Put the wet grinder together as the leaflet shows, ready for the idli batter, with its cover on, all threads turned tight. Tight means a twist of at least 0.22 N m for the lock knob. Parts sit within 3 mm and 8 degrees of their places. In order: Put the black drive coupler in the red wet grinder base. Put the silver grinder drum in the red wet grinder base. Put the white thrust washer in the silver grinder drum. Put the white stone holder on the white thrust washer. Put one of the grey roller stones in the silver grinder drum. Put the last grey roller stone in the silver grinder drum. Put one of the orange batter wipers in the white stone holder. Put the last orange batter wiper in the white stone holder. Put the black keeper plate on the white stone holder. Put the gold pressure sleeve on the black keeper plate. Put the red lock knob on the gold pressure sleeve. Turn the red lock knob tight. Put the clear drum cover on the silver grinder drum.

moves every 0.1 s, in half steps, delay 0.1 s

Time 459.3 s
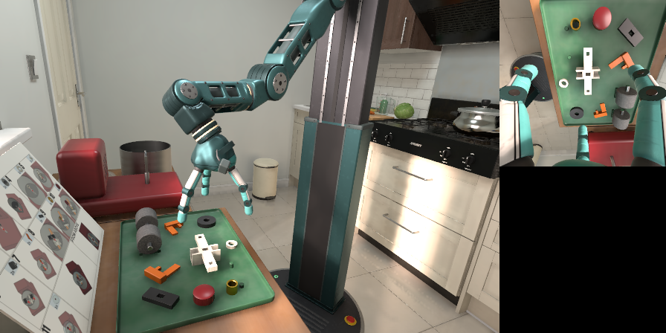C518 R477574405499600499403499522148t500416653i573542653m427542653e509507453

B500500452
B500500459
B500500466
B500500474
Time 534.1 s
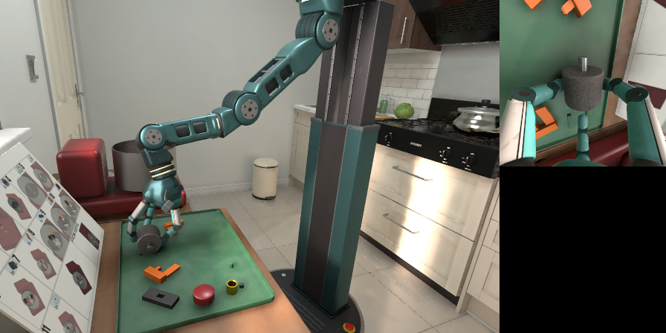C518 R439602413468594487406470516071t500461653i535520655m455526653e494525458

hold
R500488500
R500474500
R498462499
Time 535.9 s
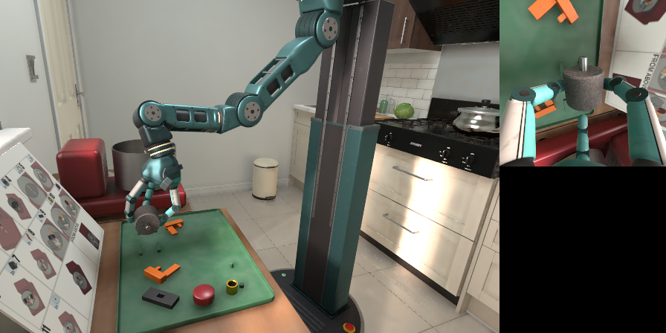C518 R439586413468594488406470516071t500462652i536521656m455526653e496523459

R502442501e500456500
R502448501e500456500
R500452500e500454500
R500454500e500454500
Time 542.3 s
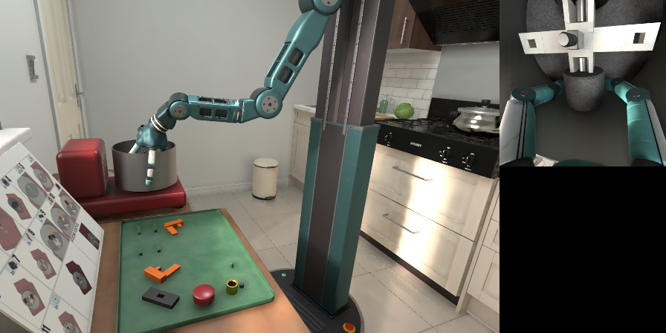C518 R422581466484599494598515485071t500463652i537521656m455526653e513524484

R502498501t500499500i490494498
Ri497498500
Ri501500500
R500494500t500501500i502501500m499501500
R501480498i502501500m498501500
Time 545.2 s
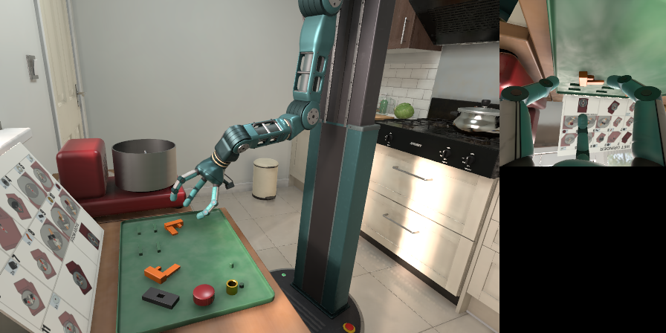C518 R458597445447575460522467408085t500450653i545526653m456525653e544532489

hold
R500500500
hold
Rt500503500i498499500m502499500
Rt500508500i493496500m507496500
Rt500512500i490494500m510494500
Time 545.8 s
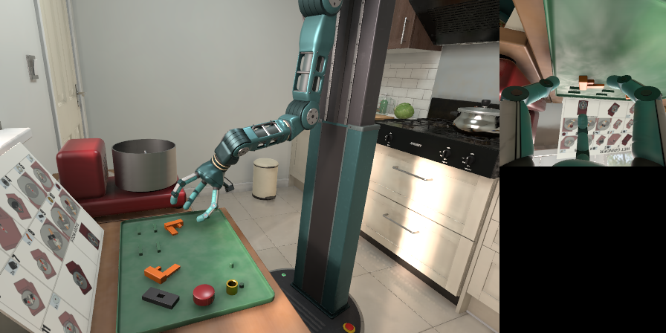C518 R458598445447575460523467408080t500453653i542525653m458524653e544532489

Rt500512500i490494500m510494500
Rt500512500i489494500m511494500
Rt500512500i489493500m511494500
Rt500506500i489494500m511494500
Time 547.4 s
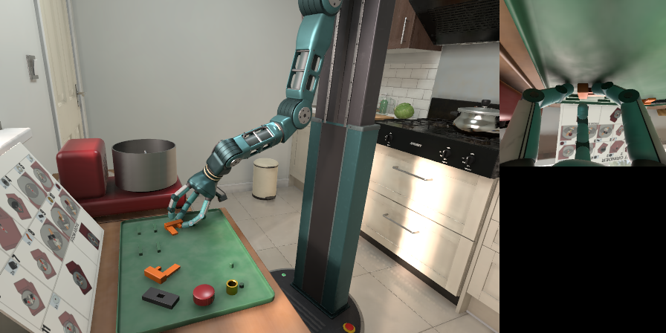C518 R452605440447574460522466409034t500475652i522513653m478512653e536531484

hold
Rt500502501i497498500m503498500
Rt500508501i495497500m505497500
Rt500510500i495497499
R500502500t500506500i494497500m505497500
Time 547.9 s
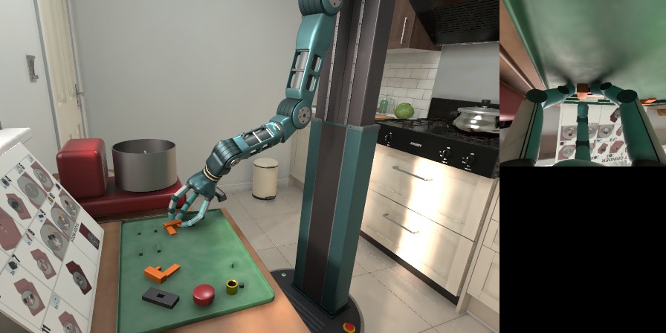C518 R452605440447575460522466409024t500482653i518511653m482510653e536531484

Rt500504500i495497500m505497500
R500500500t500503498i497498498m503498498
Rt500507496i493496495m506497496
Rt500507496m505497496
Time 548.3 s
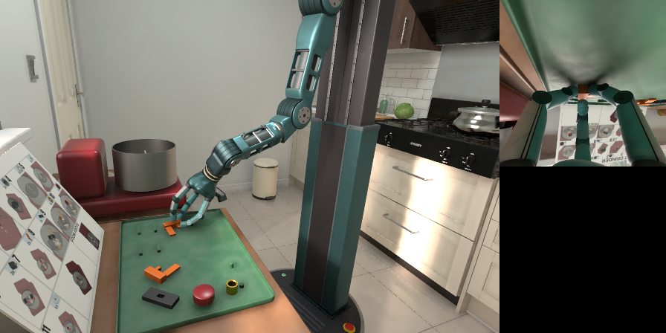C518 R452605440447575460522466409017t500484652i517510653m487507651e536531484

R500498500i492495496m504497498
R500486500t500506498
R500474500
R500468500
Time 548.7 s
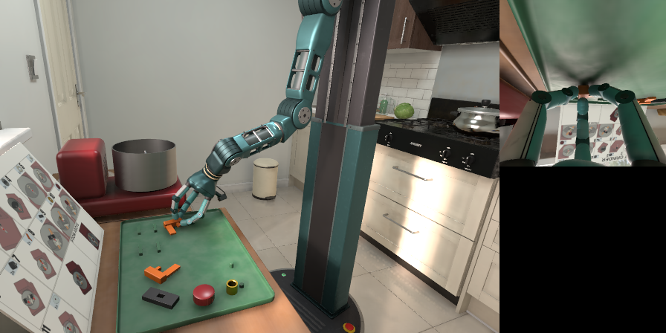C518 R452602440447575460522467408013t500484652i517510652m491505649e537531484

R500466500
R500472500
R500482500
R500492500
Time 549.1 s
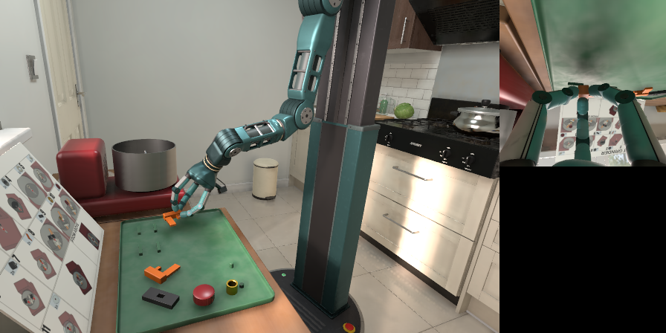C518 R452597440447575460522467408013t500484652i517510652m492505649e538531485

hold
hold
R500490500493506497500
R502480501486516491500
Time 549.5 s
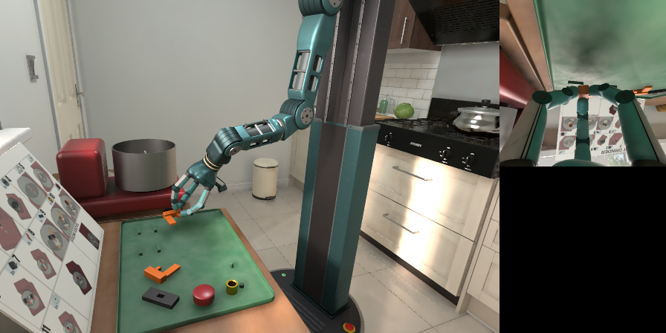C518 R452596440447574459521465409013t500484652i517510652m492505649e538531486

R503478504476530482500
R503480504467540473500
R503480504460546467500
R505482504458550467500
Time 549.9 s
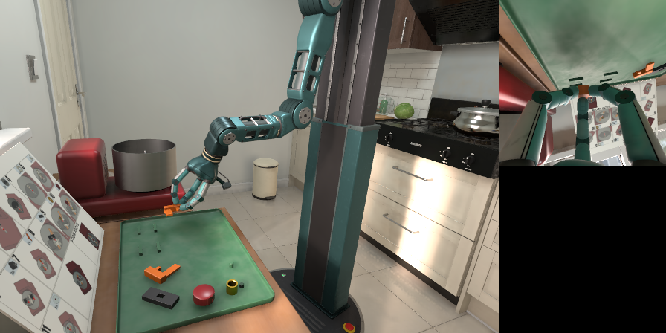C518 R453591441449574457489444418013t500484652i517510652m492505649e537531486

R506486505457550464500
R507488503457550464500
R505490504458550462500
R506492505458548462500
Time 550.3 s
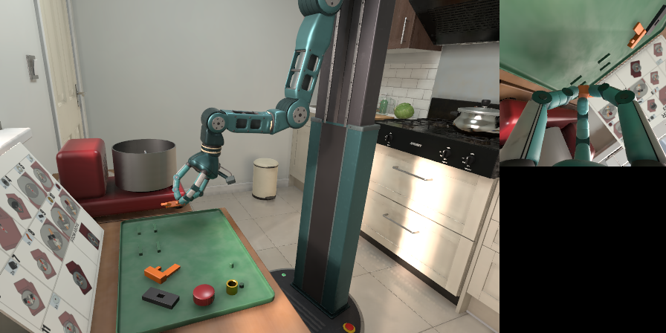C518 R454589442451573453447432449013t500484652i517510652m492505649e534531487

R506494505458548462500
R508496506461548461500
R508496506462548459500
R509498504460548459500
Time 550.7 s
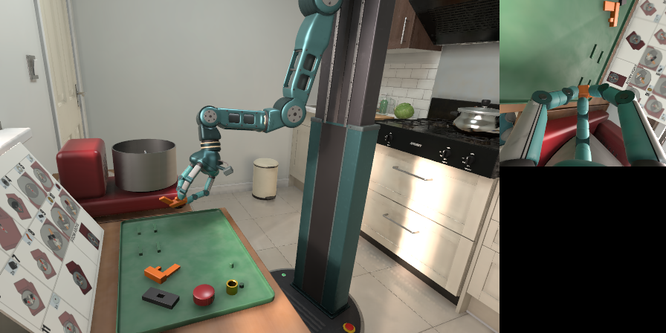C518 R456588443454572449419443492013t500484652i517510652m492505649e532530489

R507500503460548459500
R506502505462548459500
R506504505462548459500
R508506506463548458500
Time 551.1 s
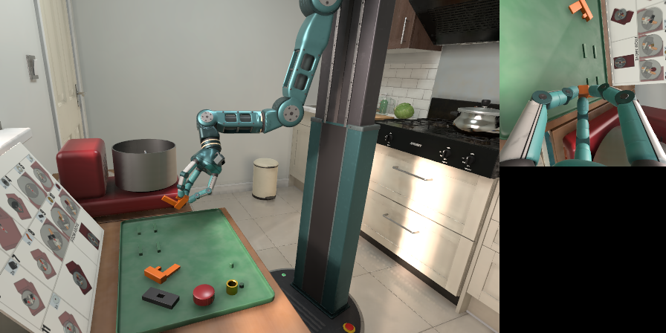C518 R458588444456571445411473536013t500484652i517510652m492505649e531530491

R506508505463548458500
R506510505463546458500
R507512503465544458500
R505516503468540460500
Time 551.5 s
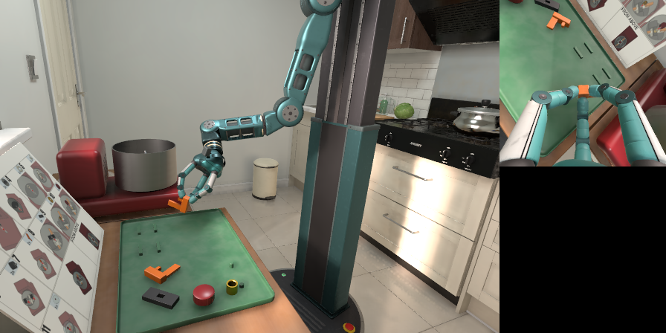C518 R459590445459569440426513566013t500484652i517510652m492505649e532531493

R505524503477530469500
R503528504485520480500
R502526501493512492500
R500522500496504498500
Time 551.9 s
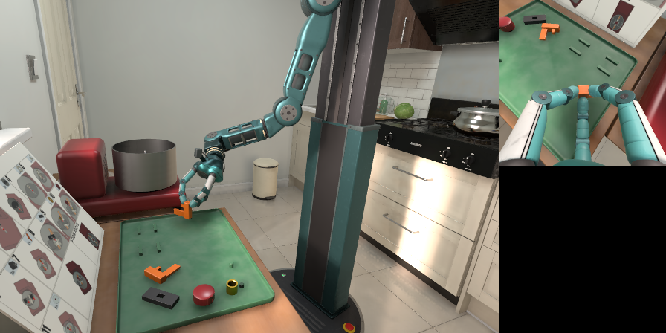C518 R460595445460568439442533575013t500484652i517510652m492505649e531530494

R500514500
hold
hold
hold
R503502499500502500500
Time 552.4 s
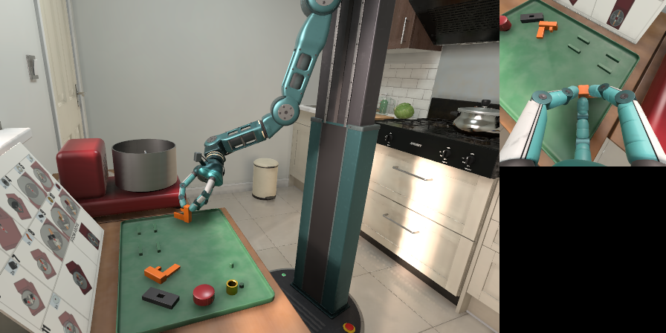C518 R460597445460568438442533574013t500484652i517510652m492505649e529530494

R503506499497502501500
R500510500497502501500
R500512500497502501500
hold
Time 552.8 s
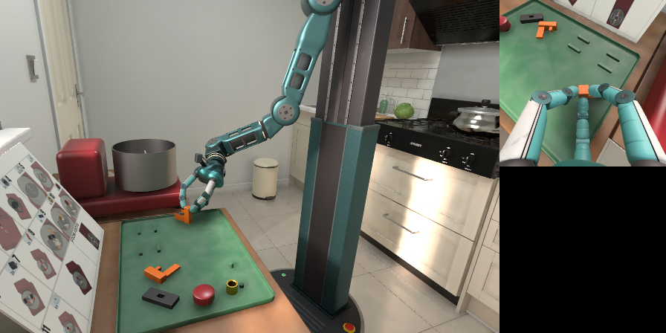C518 R460598445459567438443534575013t500484652i517510652m492505649e529530494

R500502500
hold
hold
Rt500505498i494497498
Rt500502499i498499499
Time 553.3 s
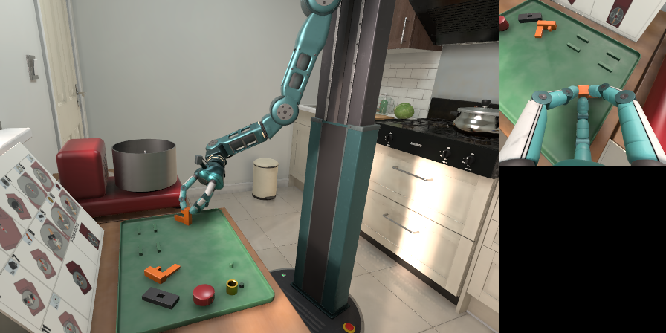C518 R460599445458566438443534575013t500484652i517510652m492505649e528530494

Rt500499500i501500500
Rt500498500m499501500
Rt500498500i501501500m498501500
Rt500498500i502501500m497502501
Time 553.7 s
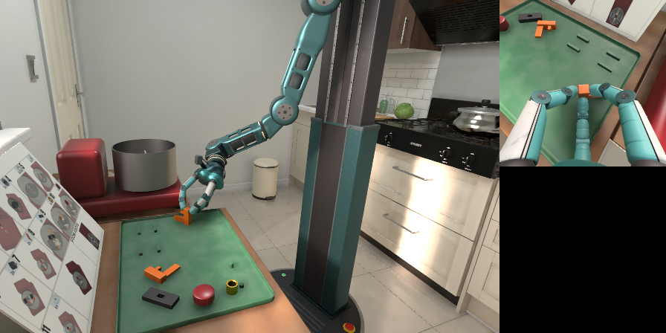C518 R460599445459566438443534575016t500482653i518511653m491505649e528530494

Rt500493500i505503500m493504501
Rt500491500i507504500m489507502
Ri505503500m489506502
Rt500496500i502501500m492505502
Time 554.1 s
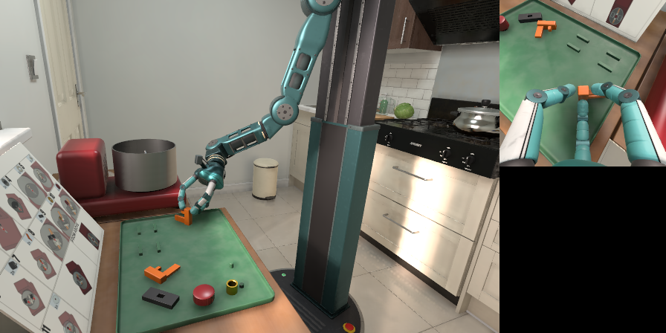C518 R460599445458566438443534575032t500475653i523513653m483510650e528530494

hold
Rm497502501
hold
hold
R501496503
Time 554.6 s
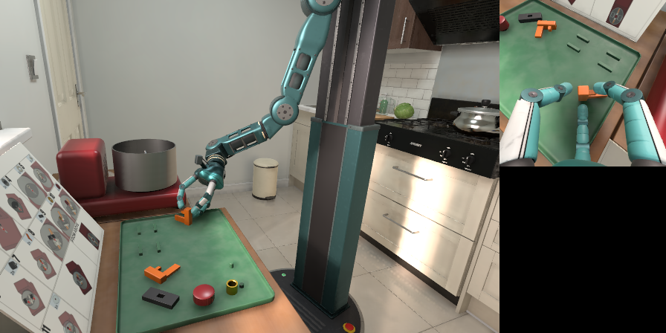C518 R460599445459566438443534575039t500472653i524514653m476514652e528530494

R507486512
R516474523502500501500
R523460527510498507500
R523450522522494515500
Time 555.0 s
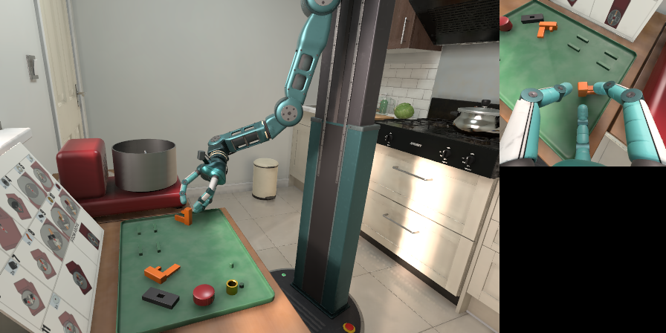C518 R462594449458567439442531575039t500472653i524514653m476514652e536531494

R519458507539490525500
R511472490555486533500
R509484482564482538500
R507490481567480537500
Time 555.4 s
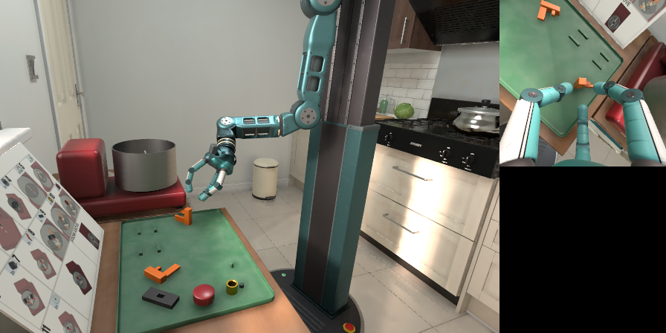C518 R465588449447575461432490573039t500472653i524514653m476514652e548532493

R507494481568480535500
R510498480568482533500
R510504480569482531500
R510510480571482528500
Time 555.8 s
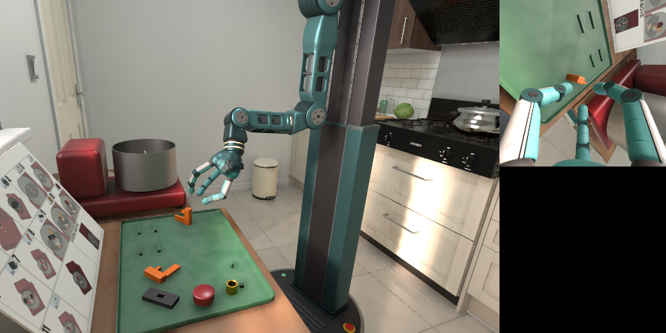C518 R467587446432573490432443546039t500472653i524514653m476514652e550532494

R507514481572482526500
R507516481573484524500
R507520481570488521500
R508524484566490519500
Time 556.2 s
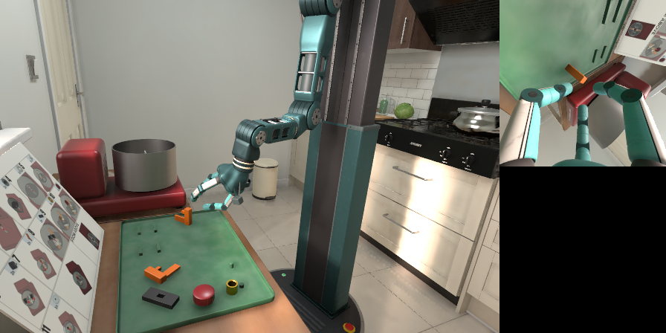C518 R468591442420558516442419502039t500472653i524514653m476514652e543532485

R506524487556492514500
R504522491544496510500
R502522496526498506500
R503520499513498502500
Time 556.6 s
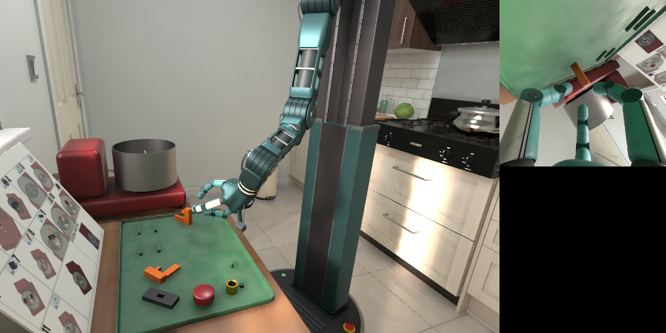C518 R469595441415543530450418472039t500472653i524514653m476514652e538529472

R502512501
hold
hold
hold
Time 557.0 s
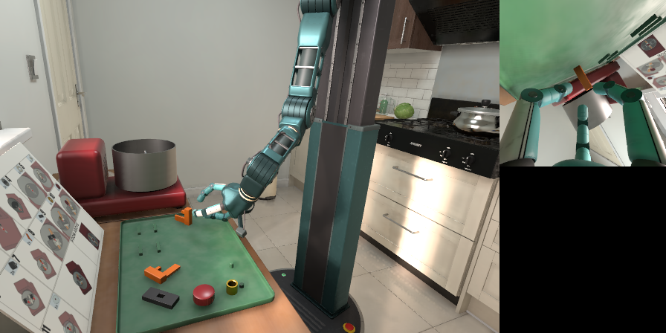C518 R469596441415543530449419471039t500472653i524514653m476514652e537528471

Rt500507500m504498501
hold
Rt500507500
Rm505497500
Rm504498499
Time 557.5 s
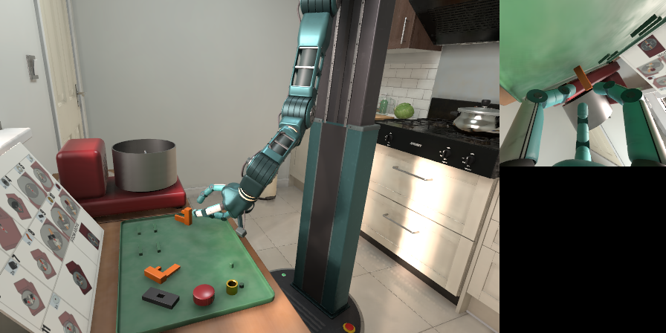C518 R469596441415543530449419471032t500480653i524514653m479512653e537528471

hold
hold
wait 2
R488506506500502500500
R476514508
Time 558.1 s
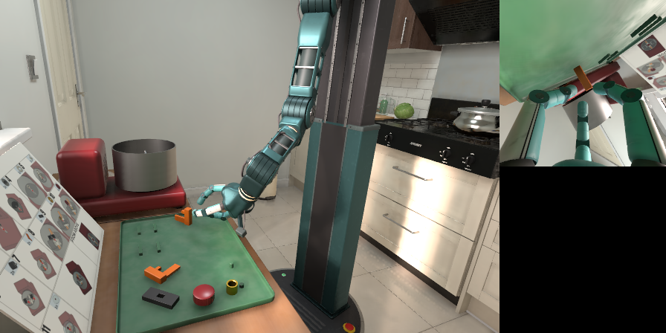C518 R469596441415543530449419471028t500481653i524514653m483510652e537528470

R468516511500502500500
R468516511
R473512509
R480510508
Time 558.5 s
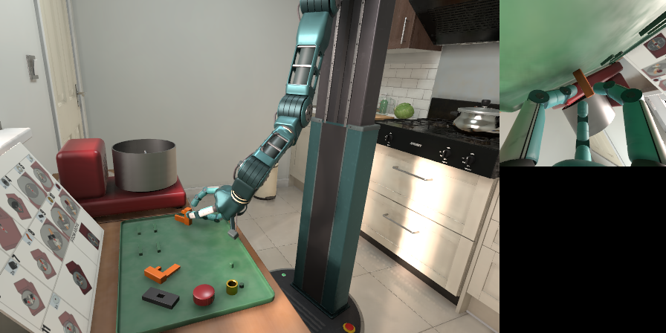C518 R462600443415543531449419472028t500481653i524514653m483510652e533527468

hold
R497502501
hold
hold
Rt500506500i496498501m504498500
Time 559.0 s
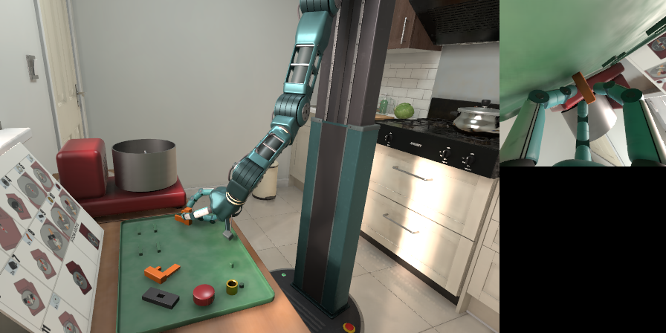C518 R461601444415543531449419472028t500481653i524514653m483510652e532526467

hold
Rt500506500
Ri495497499m504498500
Rt500503499i494497499
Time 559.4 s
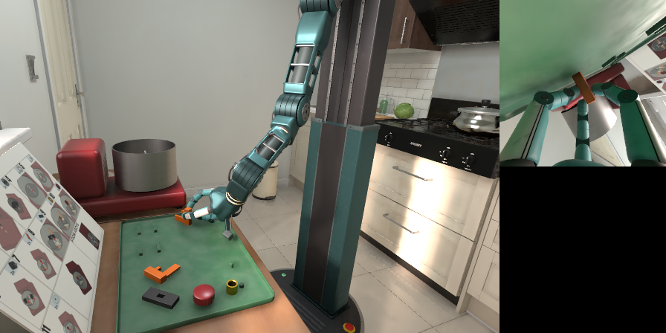C518 R461601444415543531449419472019t500487653i521512654m487508652e532526467

Rt500503499m503498500
Rt500504499i494497499m504498500
Rt500505498i493496498m505497499
Ri492495497m505497499
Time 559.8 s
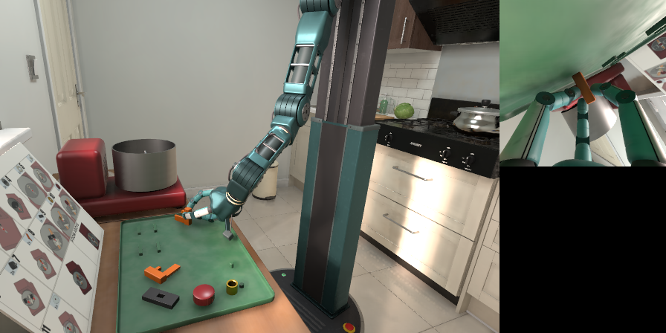C518 R461601444415543531449419472015t500489653i520512654m489506653e532526467

Rt500504497m505497497
Rt500502498
hold
R500498500
R500486500
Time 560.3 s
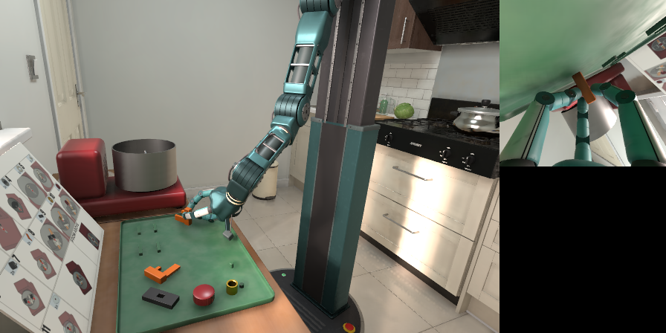C518 R461601444415543531449419472014t500489651i520512654m490506652e532526467

R500474500
R500466500
R499468502
R500472500
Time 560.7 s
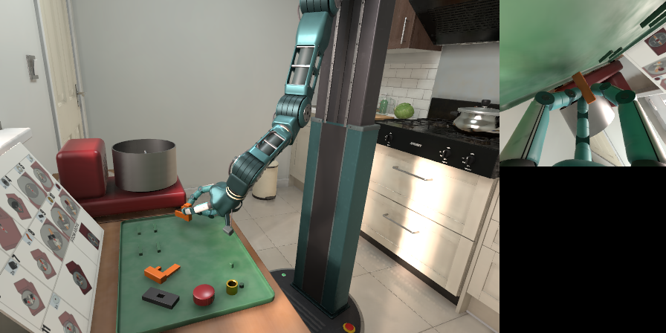C518 R461595444415543531449419472014t500489651i520512654m490506652e534528471

R500480500
R500490500
hold
hold
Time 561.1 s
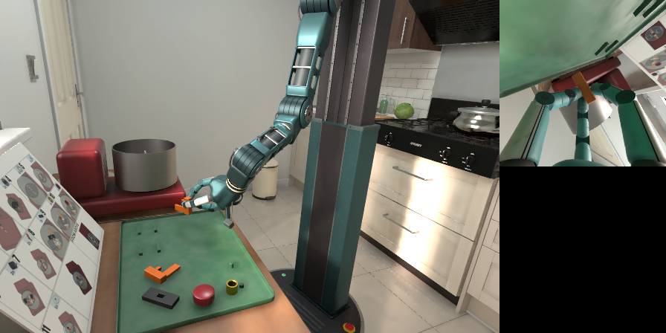C518 R461592444415543531449419472014t500489651i520512654m490506652e535528472

R498478499
R497454501497502501500
R491426505487508500500
R484406510475514501500
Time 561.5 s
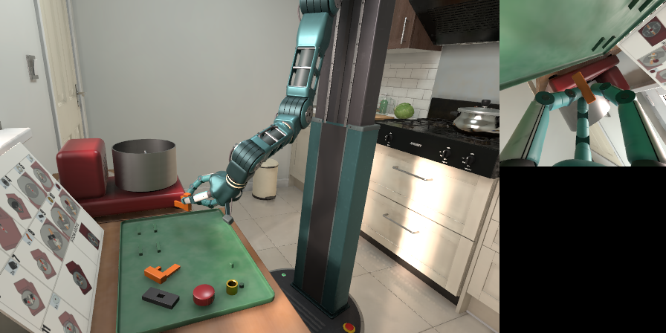C518 R460583444416544531448418476014t500489651i520512654m490506652e536529475

R472394516462522501500
R462396524451528501500
R449402528443536499500
R441410534440542500500
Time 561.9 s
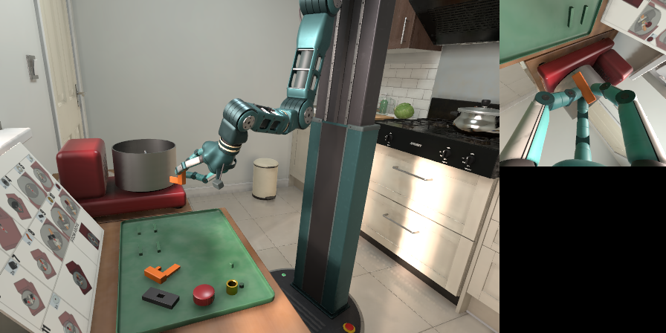C518 R454565448421553530447416508014t500489651i520512654m490506652e534530479

R435422538439546502500
R433436539438548504500
R432446540439550502500
R431454542439552502500
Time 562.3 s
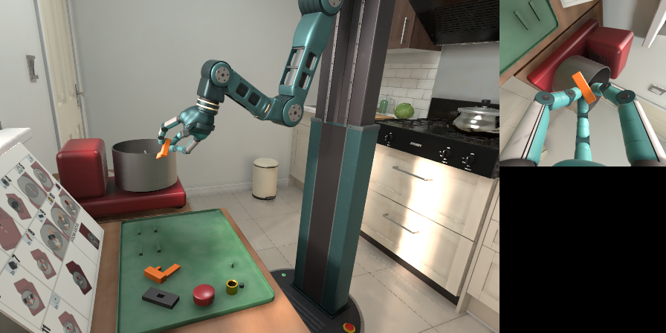C518 R441550455430566528459431560014t500489651i520512654m490506652e524527480

R429462541439552502500
R431470542440552500500
R430478544443554499500
R431484542445556500500
